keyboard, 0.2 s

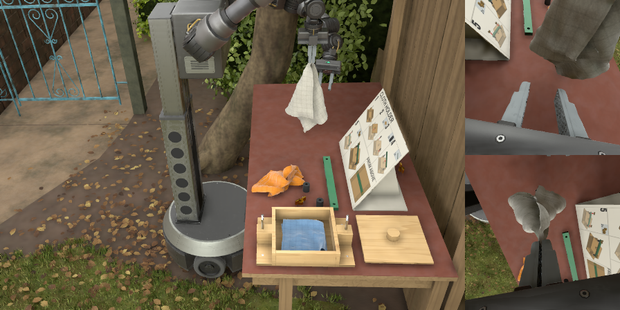R 268 791 1680, 0 100 0, 99 0 -10, 2. L 353 988 1811, -23 65 -72, -95 1 32, 34. Base. Camera 1968, -3 59 80, 100 5 0

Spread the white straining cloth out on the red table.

R> r1 s1 q2 x2
